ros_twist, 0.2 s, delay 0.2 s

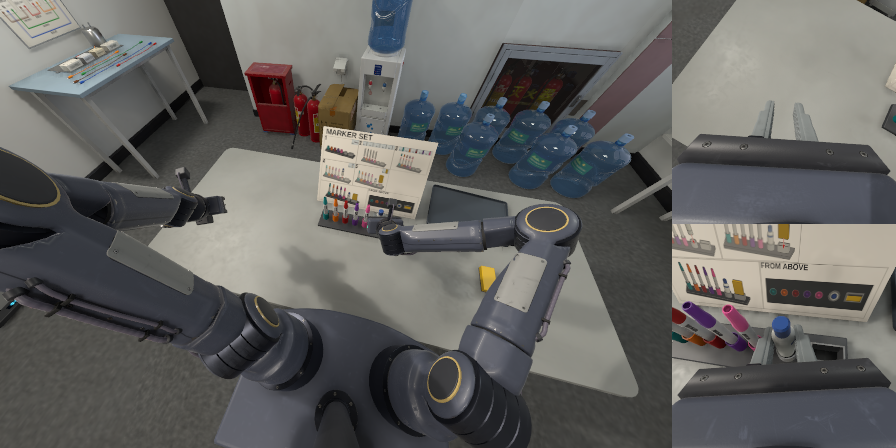R 554 -22 83, 77 17 -61, 21 -98 0, 25. L 371 487 205, 55 27 -79, 44 -90 0, 25. Base. Head 14 56. Camera 41 18 761, 54 14 -83, 24 -97 0

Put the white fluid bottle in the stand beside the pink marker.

right_twist: {linear: {x: 0.002, y: 0.003, z: -0.003}, angular: {x: 0.00, y: 0.00, z: 0.00}}
right_gripper: {position: 0.000}
left_twist: {linear: {x: 0.000, y: 0.000, z: 0.000}, angular: {x: 0.00, y: 0.00, z: 0.00}}
left_gripper: {position: 0.025}
cmd_vel: {linear: {x: 0.000, y: 0.000}, angular: {z: 0.00}}
head: {pan: 0.00, tilt: 0.00}
